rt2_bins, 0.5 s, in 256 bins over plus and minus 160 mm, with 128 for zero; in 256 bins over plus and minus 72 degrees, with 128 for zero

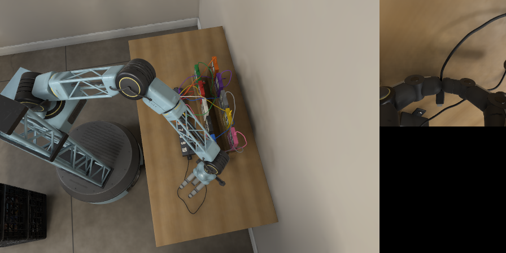R 66 -762 31, -13 19 -97, -93 33 19, 0, tips 0 -14 157, 30 100 174, 0 7 159, -30 101 174. Base. Camera -185 -818 1420, 32 14 -94, 39 -92 0

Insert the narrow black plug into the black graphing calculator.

0 128 128 136 128 128 128 255 128 128 128 128 130 127 128 127 127 128 131 127 128 128 128
